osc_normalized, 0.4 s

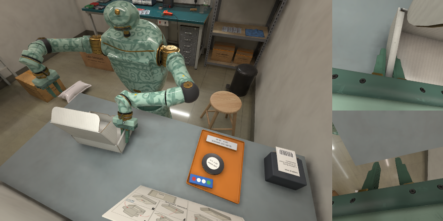R 484 -315 942, 0 2 -100, 100 -3 -1, 33. L 579 158 843, 49 6 -87, 10 -100 -2, 9. Base. Camera 886 510 1534, -61 -25 -75, -35 94 -3

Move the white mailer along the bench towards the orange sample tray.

[0.000, 0.000, 0.000, 0.000, 0.000, 0.000, 0.40, 0.000, -0.002, 0.000, 0.000, 0.000, 0.000, 1.00, -0.069, 0.438, -0.036]
